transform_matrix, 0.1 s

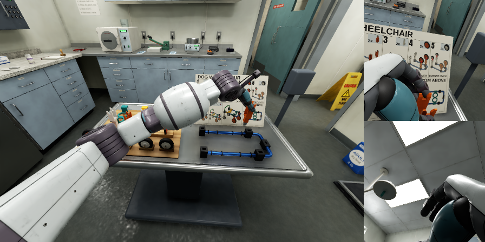R 599 -556 307, 57 81 13, 0 -16 99, 50, tips 22 23 153, 30 93 155, 6 93 155. L 843 -289 192, 2 -70 -71, -100 -2 -1, 31, tips 21 -32 153, 33 -83 155, 9 -84 154. Base. Head 3 36. Camera 262 5 510, 81 4 -59, 5 -100 0
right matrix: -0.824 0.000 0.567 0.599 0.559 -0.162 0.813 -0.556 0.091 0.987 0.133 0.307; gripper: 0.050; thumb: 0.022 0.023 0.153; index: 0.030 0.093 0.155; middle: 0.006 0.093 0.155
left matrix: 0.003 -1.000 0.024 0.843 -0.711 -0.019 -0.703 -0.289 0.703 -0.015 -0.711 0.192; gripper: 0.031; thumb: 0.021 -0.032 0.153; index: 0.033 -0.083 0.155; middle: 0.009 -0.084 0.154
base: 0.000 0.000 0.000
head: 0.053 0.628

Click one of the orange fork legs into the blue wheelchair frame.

right matrix: -0.824 -0.001 0.567 0.599 0.559 -0.162 0.813 -0.556 0.091 0.987 0.134 0.308; gripper: 0.051; index: 0.030 0.094 0.155; middle: 0.006 0.094 0.155
left matrix: 0.003 -1.000 0.030 0.844 -0.710 -0.023 -0.704 -0.316 0.705 -0.019 -0.709 0.169; gripper: 0.016; thumb: 0.023 -0.044 0.151; index: 0.032 -0.076 0.154; middle: 0.009 -0.079 0.153
head: 0.050 0.630
